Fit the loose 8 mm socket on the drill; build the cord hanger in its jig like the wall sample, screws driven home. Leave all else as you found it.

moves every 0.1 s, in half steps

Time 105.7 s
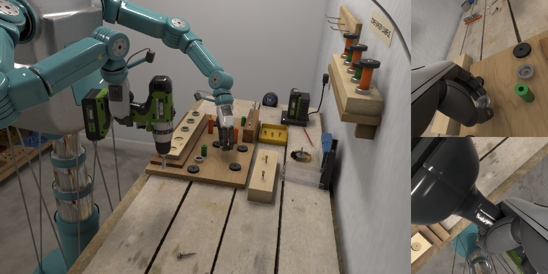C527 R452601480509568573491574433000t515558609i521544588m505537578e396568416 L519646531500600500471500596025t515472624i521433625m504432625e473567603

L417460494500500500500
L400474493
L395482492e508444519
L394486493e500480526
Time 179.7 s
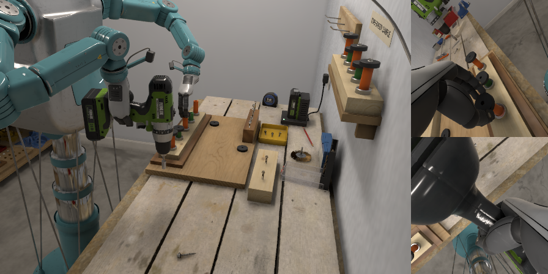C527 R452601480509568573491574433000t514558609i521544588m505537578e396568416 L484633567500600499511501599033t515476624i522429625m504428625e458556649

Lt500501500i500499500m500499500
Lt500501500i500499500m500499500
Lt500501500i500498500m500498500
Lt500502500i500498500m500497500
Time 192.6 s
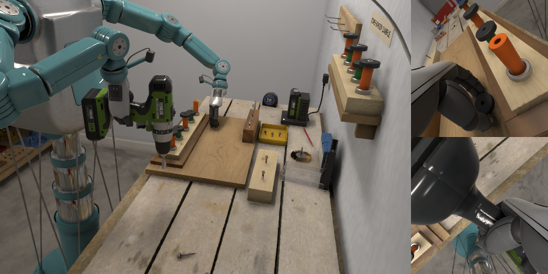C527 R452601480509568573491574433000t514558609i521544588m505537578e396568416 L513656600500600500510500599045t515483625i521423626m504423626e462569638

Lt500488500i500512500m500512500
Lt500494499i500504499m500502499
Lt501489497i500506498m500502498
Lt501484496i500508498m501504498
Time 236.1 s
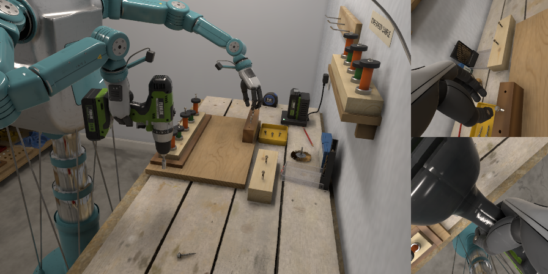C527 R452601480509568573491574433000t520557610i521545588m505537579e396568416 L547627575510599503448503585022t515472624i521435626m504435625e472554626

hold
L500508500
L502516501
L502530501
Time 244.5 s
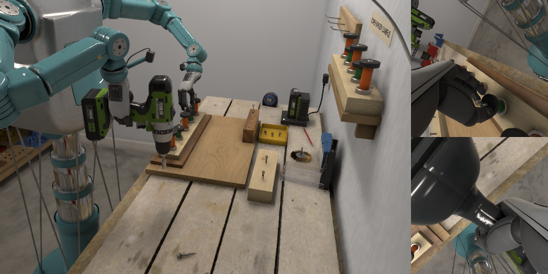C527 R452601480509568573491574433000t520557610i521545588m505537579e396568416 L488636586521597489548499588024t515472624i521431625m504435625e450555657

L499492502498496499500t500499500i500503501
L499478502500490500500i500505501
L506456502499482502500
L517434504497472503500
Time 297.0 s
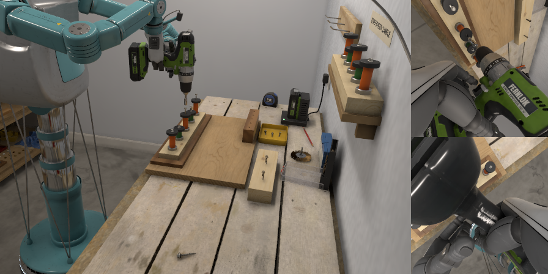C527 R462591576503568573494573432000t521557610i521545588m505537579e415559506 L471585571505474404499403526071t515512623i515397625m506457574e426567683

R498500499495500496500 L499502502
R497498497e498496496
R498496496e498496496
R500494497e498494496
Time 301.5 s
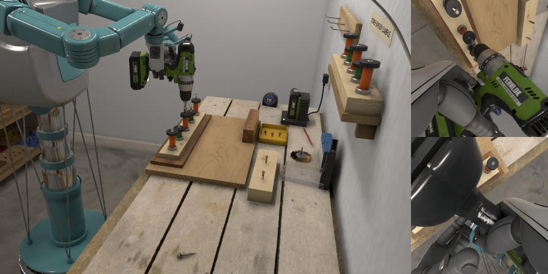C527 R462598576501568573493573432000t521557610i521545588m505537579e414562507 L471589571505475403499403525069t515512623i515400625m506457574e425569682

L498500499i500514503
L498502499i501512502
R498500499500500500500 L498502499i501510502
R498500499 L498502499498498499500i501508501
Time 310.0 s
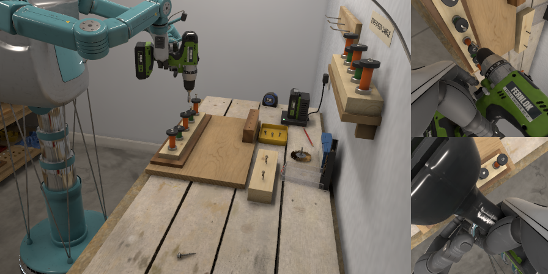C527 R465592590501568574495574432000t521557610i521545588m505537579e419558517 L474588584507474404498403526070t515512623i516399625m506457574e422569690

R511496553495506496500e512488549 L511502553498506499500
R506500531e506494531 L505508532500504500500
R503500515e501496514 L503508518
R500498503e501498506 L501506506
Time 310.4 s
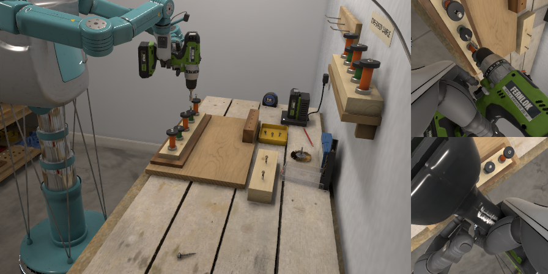C527 R466594596502568574494574433000t521557610i521545588m505537579e421558524 L476590591505474404499403526070t515512623i516399625m506457574e419570693

Re501496498
Re501494496
Re501492496
R498492499494502495500e500492497
Re500492497 L497498500
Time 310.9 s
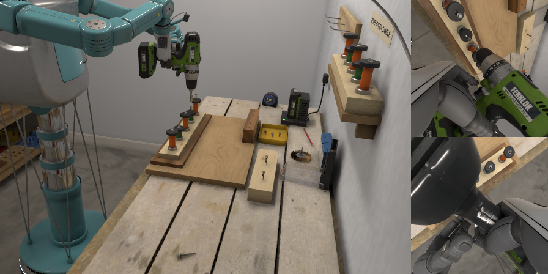C527 R466594596503568573494573432000t521557610i521545588m505537579e421558524 L476590591505474404499403526070t515512623i516399625m506457574e419570693

R500492497495500496500
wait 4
L497498500
hold
L497498500
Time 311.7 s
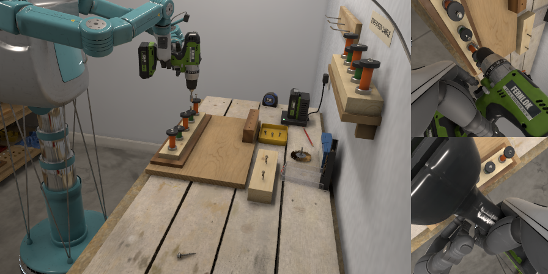C527 R466594596503568574494574433000t521557610i521545588m505537579e421558524 L476590591505474404499403526070t515512623i516399625m506457574e419570693

hold
L497498500
hold
hold
hold
hold
hold
hold
hold
hold
hold
hold
hold
hold
R497490497
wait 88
R497494497 L497498497
R498498496493500496500
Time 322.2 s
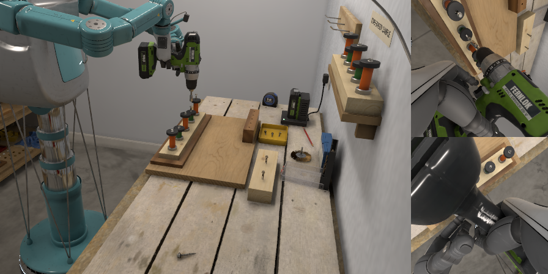C527 R466594596503568573494573432000t521557610i521545588m505537579e420558524 L476590590505474404499403526070t515512623i516399625m506457574e419570693

R498504496 L497504497
R497506497 L498510499
R497506497 L498508499
R500500497
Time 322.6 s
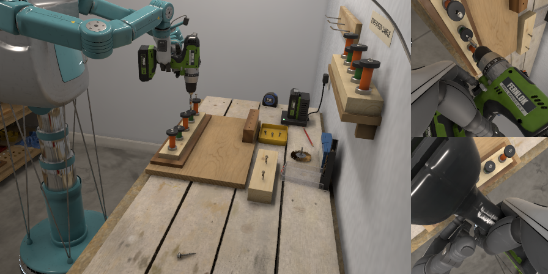C527 R466597595503569573494573432000t521557610i521545588m505537579e420559524 L476591590505474404499403526070t515512623i516399625m506457574e419571693

R500496497 L499500502
R498496499
hold
R497494497 L497498500
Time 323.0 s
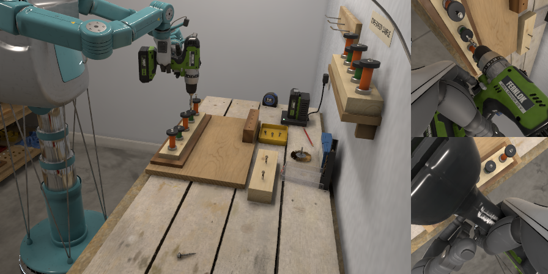C527 R466598596503569573494573432000t521557610i521545588m505537579e420560524 L476591590505474404499403526070t515512623i516398625m506457574e419571693

Li499495498
hold
Li499494498
hold
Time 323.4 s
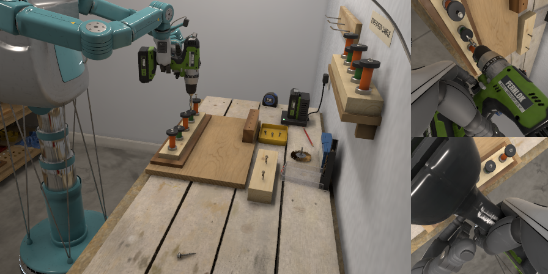C527 R466598595503569573494573432000t521557610i521545588m505537579e420560524 L476591590505474404499403526072t515512623i515395624m506457574e419571693

Li500498499
hold
R498490499 L498498499
R498486499 L498496499
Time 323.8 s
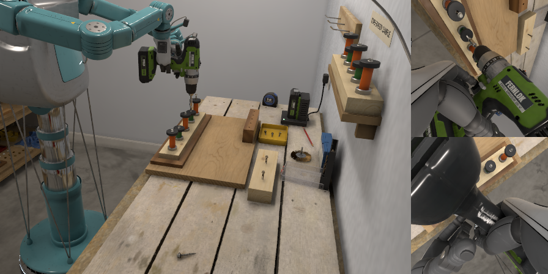C527 R466598595503569573494573432000t521557610i521545588m505537579e420560524 L476591590505474404499403526071t515512623i515397625m506457574e419571693

R500486500 L499494502
R500488503 L499494504
L499496504i501495498
R499492502
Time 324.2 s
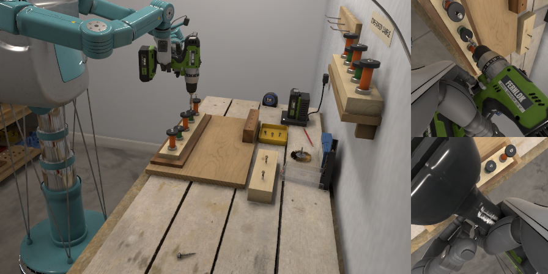C527 R466598596503569573494573432000t521557610i521545588m505537579e420559525 L476591591505474404499403526071t515513623i515397624m506457574e419571693

R498496499 L497492500
R497498497497500500500 L497482500i500495498
R497498497497500503500 L497476500
R497500497496500505500 L497474500
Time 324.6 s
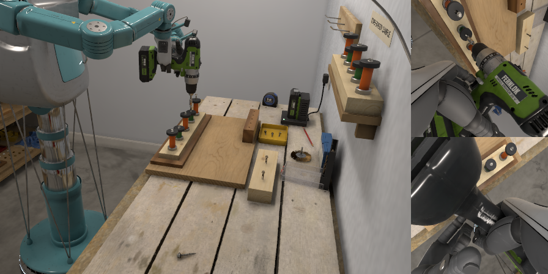C527 R466598596501568573492573432000t521557610i521545588m505537579e420560525 L476588591505474403499403526075t515513623i516389622m506457574e419570694

R498504496 L500478500
R498508496496500502500 Li499505502
R497512497e500502503 Li499508503
R497512497496500505500e499502504 L498498499i499510504
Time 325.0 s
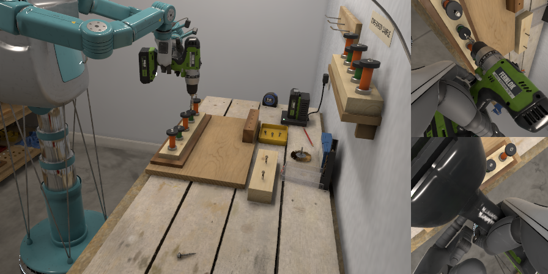C527 R466599596502569572492572431000t521557610i521545588m505537579e420560526 L476586591505474403499403526077t515513623i516385620m506457574e420569694

R497512500e497502503 L497500500i499513505
R499514502e499504504 L500502500i499514505
R500512500e499506504 L501502498i499515505
R498512499e497506503 L500502497i499516505
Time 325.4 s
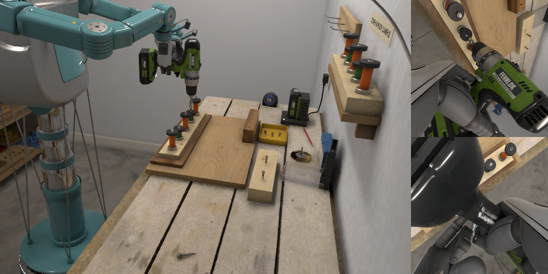C527 R466600596501569572492572431000t521557610i521545588m505537579e420560526 L476588591505475403499403525075t515513623i515389621m506457574e419569694

R498512499e497506503 L500500497i500516505
Re499502502 L498498499i500516505
R499510502 L498498499i500517505
R497510500 L500498497i500517505
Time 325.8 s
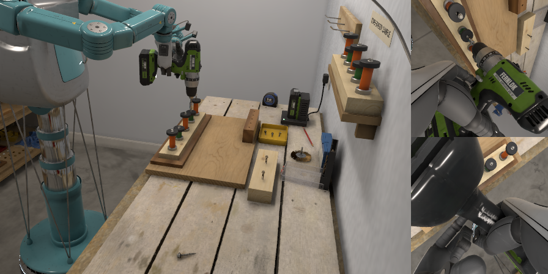C527 R466601596500569572492572431000t521557610i521545588m505537579e420561526 L476590591505475403499403525074t515513623i515391622m506457574e419570693

R497510500 L500496497i500518505
R497510500 L498496499
R497510500 L498496499
R497510500 L498496499
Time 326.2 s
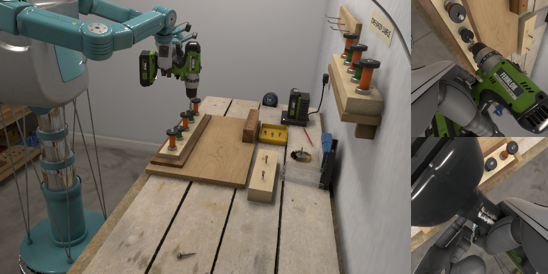C527 R466602596500569572491572431000t521557610i521545588m505537579e420561526 L476591591505475403499403525073t515513623i516391622m506457574e419571693

R497510500 L500496497
R497510500 L500496497
R496510499 L498496499i499518504
R496510499499500502500 L497496497
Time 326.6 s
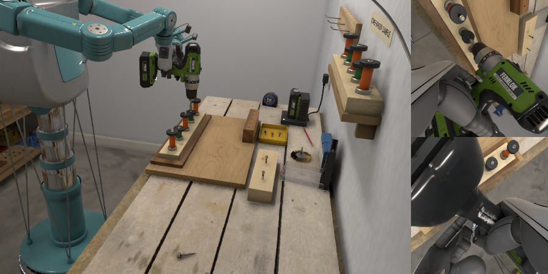C527 R466604596500569572491572431000t521557610i521545588m505537579e420562526 L476592591505475403499403525073t515513623i515391622m506457574e419571693

R497508500500500500500 L498498499
L498498499
R497502500498500499500 L497498497
L497500497i500517504
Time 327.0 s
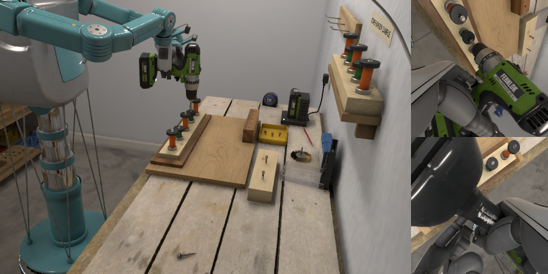C527 R466604596501569572492572431000t521557610i521545588m505537579e420562526 L476593591505475403499403525073t515513623i515393623m506457574e419572693

R497500500 L498502499
L498502499
L498502499i501513503
R500498500498500499500 L498502499i501511502
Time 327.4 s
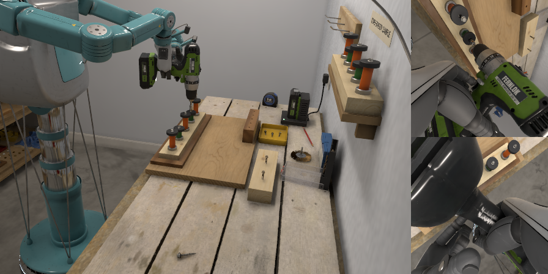C527 R466604596501569572493572431000t521557610i521545588m505537579e420562525 L476595591505475403499403525070t515512623i515398625m506457574e419573692

L498502499i501508502
R498496499 L500502497498498499500i501507501
R498496499498498499500 L500504497i501505501
R498496499 L497504497500498500500i501504501
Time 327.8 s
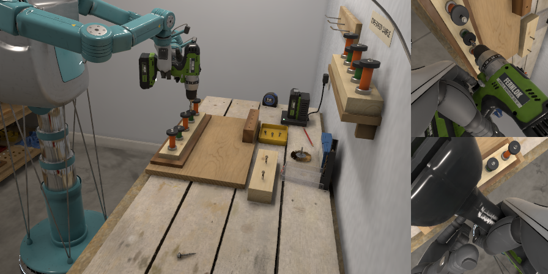C527 R466604596501569572494572431000t521557610i521545588m505537579e420562525 L476596591506474404498403526070t515512623i515398625m506457574e418574692

R498496499498498499500 L498504499i501502500
L498504499500498500500i501501500
L500512497i501500499
R498494499498498499500 L498522499498498499500i501499499
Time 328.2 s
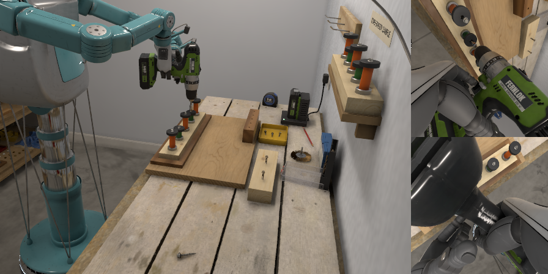C527 R466604595500569572494572431000t521557610i521545588m505537579e420563525 L476597591507475403498403525070t515512623i515398625m506457574e418574692

L498522499i501497498
L497516500i500495498
hold
hold
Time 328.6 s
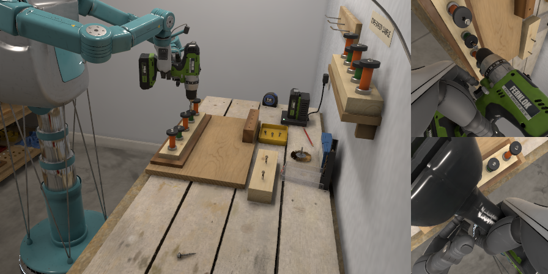C527 R466604595500569573495573431000t521557610i521545588m505537579e419563525 L476600590507474404497403526069t515512623i516399625m506457574e417576691

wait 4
L500502500
hold
hold
hold
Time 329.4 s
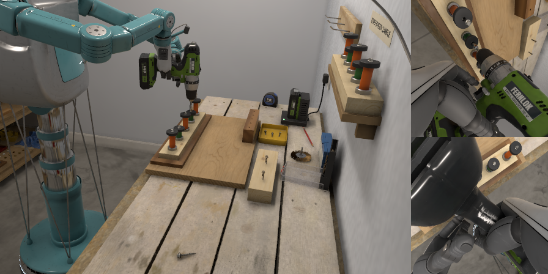C527 R466604595500569573495573431000t521557610i521545588m505537579e419563525 L476601590507474404498403526070t515512623i516399625m506457574e417577691

R500494497497498497500 L497498500500498500500
R498492496497496497500 L497496497500496500500
R499488494495494496500 L497494497500494500500
R499484494497494495500 L497494497500494500500
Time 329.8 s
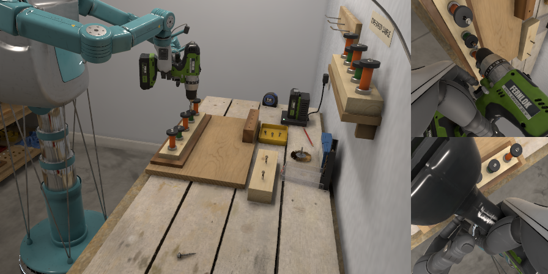C527 R466604595498569572497572431000t521557610i521545588m505537579e419563524 L476600590510474404497403526070t515512623i516399625m506457574e417576692

R498480493497494495500 L497492497500494500500
R497476495498494496500 L496486499500494500500
R497470497 L497478500
R498464499 L499472502500500500500
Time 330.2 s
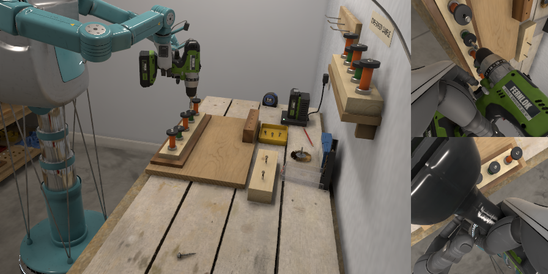C527 R465601594496568573499573432000t521557610i521545588m505537579e420561523 L476597590513474404496403526070t515512623i516399625m506457574e417574694

R500450500494502495500e506470502 L499460502500502500500
R501440506494504495500e506466508 L501448506500504500500
R504438527495506496500e510462529 L504446527500506500500
R509446549495508496500e511462550 L507452548500508500500
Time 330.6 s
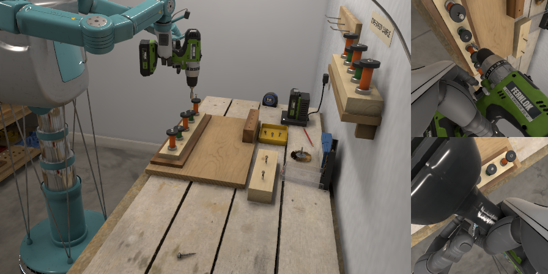C527 R466591598499568573497573432000t521557610i521545588m505537579e421556526 L476587593510474404497403526070t515512623i516399625m506457574e418569696

R513464565495508496500e509466567 L513472565500508500500
R514482571494506495500e504464568 L515488570498508499500
R510492560495504496500e502468561 L512498561498506499500
R509492546497504495500e500466547 L509500546500504500500
